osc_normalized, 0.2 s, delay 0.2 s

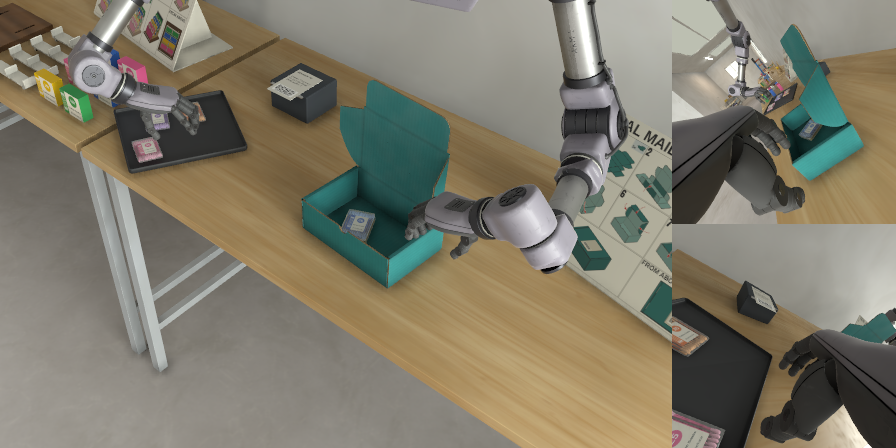R 102 -494 915, -12 17 -98, -63 75 20, 65, tips 15 7 124, 24 87 125, 5 86 125, -14 87 122, -36 87 110. L 265 165 987, -10 -24 -97, 35 90 -26, 52, tips 15 -13 124, 23 -80 126, 5 -80 125, -14 -81 122, -35 -81 109. Base. Camera 1239 415 1915, -67 -31 -67, -42 91 0

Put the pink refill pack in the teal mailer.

[0.006, -0.164, -0.014, -0.013, -0.012, 0.049, -0.35, 0.000, 0.000, 0.000, 0.000, 0.000, 0.000, 0.000, 0.000, 0.000, 0.000, 0.000, 0.000, 0.000, 0.000, 0.000, 0.000, 0.000, 0.000, 0.000, 0.000, 0.000, -0.08, 0.000, 0.000, 0.000, 0.000, 0.000, 0.000, 0.000, 0.000, 0.000, 0.000, 0.000, 0.000, 0.000, 0.000, 0.000, 0.000, 0.000, 0.000]
